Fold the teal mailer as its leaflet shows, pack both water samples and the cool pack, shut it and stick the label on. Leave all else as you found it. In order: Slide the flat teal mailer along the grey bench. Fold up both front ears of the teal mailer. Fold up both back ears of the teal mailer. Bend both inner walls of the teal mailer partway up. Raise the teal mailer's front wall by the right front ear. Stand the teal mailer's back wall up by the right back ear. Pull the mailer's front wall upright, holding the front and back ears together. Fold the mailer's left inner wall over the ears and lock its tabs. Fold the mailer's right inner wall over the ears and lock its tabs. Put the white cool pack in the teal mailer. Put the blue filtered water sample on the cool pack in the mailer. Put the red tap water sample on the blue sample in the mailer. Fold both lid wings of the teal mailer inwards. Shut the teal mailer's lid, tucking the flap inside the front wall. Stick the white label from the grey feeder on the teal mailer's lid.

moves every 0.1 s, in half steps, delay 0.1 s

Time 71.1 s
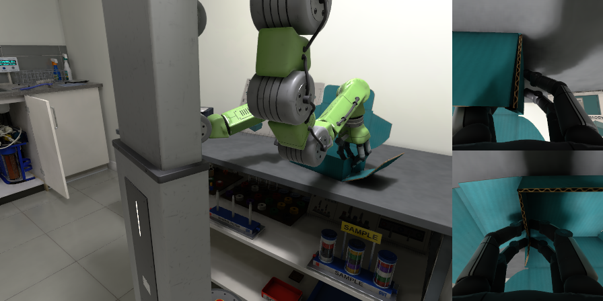C520 R609588480523596518438501579000t518496646i518508645m482507646r482495645e545550414 L573592523547581535440500580021t519498643i518461646m482467646r482498642e473555475

Li500522494m500528490r500478484
Lt500485489i500515496r500480486
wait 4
R498506500t500514492i500478488m500480490r500516492 Lt500490494i500508499m500518495r500487491
R500504500t500501500i500499500m500499500r500501500 Lt500493496i500502500m500513497r500491495
R500502498t500499500i500501500m500501500r500499500 Lt500496498i500498501m500509498r500495497
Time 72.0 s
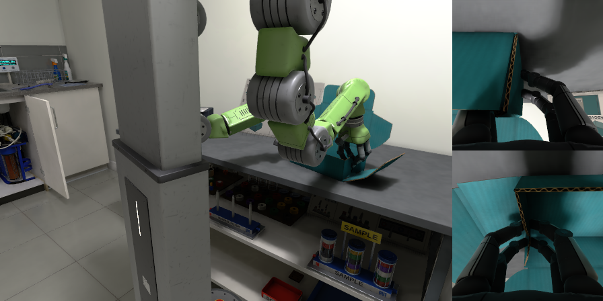C520 R609588480523596517438501578000t519495646i518507645m482507646r482494645e545549414 L573592524547581535440500580004t519494641i518474645m482475644r482494640e472555475

R500500498t500499500i500502500m500502500r500499500 Lt500497499i500496501m500507499r500497499
R499496496t500499499m500502499r500499499 Lt500498499i500495501m500505499r500498499
R499484496t500498499i500502499m500502499r500498499 Lt499499499i500499500m500502500r501500500
R499450496t500490500i500509500m500508500r500491500e510494510 Lt499495499i500505499m500508499r500495500e502498500
R498416502t500484500i500515501m500514501r500486501 Lm500507499
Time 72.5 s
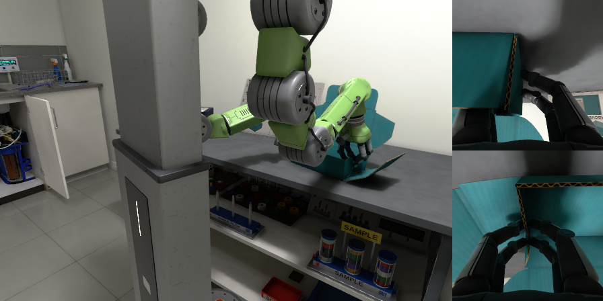C520 R610587479523596518438501578003t518492646i518510646m482510646r482491645e545549414 L573592524547581535440500580009t519494642i518469646m482473645r482495641e473555475

R488416520503500509500t500482500i500518501m500518501r500482501 Lt500498500i500501499m500505499r500497500
R476436542507498520500t500482500i500519501m500519501r500481501 L498500500t500500501i500499500m500503499r500499500
R465466567508498524500t500487500i500514500m500515500r500485500 Li500498500r500500501
R456490584508498524500t500492500i500508500m500508500r500490500 Lm500503499
R451502591508496524500m500504500 Li500501500m500505499r500498500
